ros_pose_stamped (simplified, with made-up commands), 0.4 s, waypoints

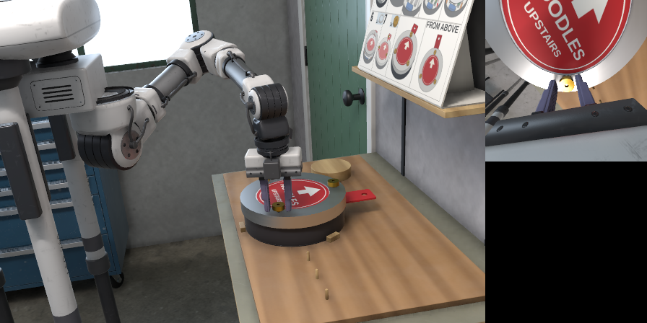R 568 -79 102, 1 0 -100, 96 -29 1, 33. Base. Camera 426 -1020 564, 8 93 -35, 99 -12 -10
pose: {position: {x: 0.5683, y: -0.0791, z: 0.1019}, orientation: {x: 0.802, y: 0.597, z: 0.005, w: 0.002}}
gripper: {position: 0.0334}
base: {forward: 0.0000, left: 0.0000, turn_left: 0.000}

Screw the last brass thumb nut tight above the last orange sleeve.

pose: {position: {x: 0.5685, y: -0.0792, z: 0.1020}, orientation: {x: 0.803, y: 0.596, z: 0.005, w: 0.002}}
gripper: {position: 0.0194}
